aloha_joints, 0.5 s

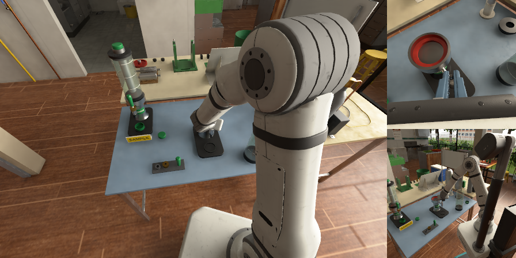R joints -37 21 129 -96 29 -47, 525 219 979, 67 -10 -73, -14 -99 1, 7. Torso joints 516. Base. Camera -2 171 1544, 63 17 -76, 26 -96 0
[-0.654, 0.370, 2.254, -1.674, 0.514, -0.815, 0.07, 0.516, 0.000, 0.000, 0.000]

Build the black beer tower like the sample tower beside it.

[-0.654, 0.398, 2.258, -1.733, 0.518, -0.748, 0.00, 0.516, 0.000, 0.000, 0.000]
